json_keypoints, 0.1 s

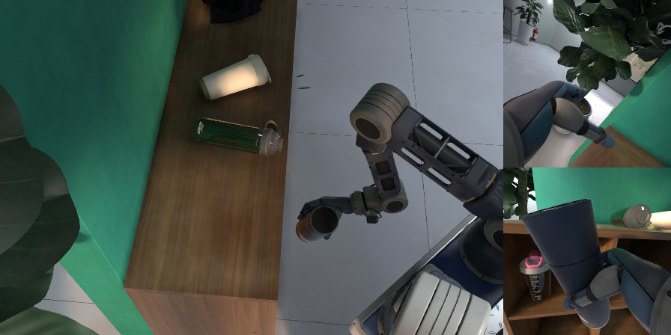R 554 79 558, -3 79 -62, 93 25 27, 70, tips 11 -2 105, 17 83 106, 3 78 106, -11 78 103. L 314 477 860, 99 -10 -14, -10 -100 1, 81, tips 13 10 103, 18 -89 104, 3 -89 105, -11 -90 102. Camera 174 586 1845, 42 -33 -85, -64 -77 -2
{"right": {"points": [558.3, -15.8, 631.5, 512.6, 67.3, 545.3, 596.2, 89.9, 569.7], "thumb": [11.2, -2.0, 105.2], "index": [17.4, 83.2, 106.1], "middle": [2.5, 77.8, 105.8], "ring": [-10.8, 77.6, 102.7]}, "left": {"points": [196.1, 488.5, 876.1, 309.5, 426.6, 860.6, 319.4, 526.7, 859.2], "thumb": [12.6, 10.3, 103.3], "index": [17.8, -89.0, 104.3], "middle": [3.3, -89.5, 105.3], "ring": [-10.6, -90.1, 102.1]}}

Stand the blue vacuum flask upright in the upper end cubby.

{"right": {"points": [555.5, -13.5, 599.6, 520.5, 80.0, 523.3, 593.0, 89.1, 537.5], "thumb": [11.9, 26.0, 106.3], "index": [17.3, 70.2, 108.5], "middle": [2.8, 68.1, 105.4], "ring": [-10.2, 71.9, 103.1]}, "left": {"points": [196.5, 488.6, 875.7, 309.9, 426.7, 860.3, 319.7, 526.8, 859.0]}}
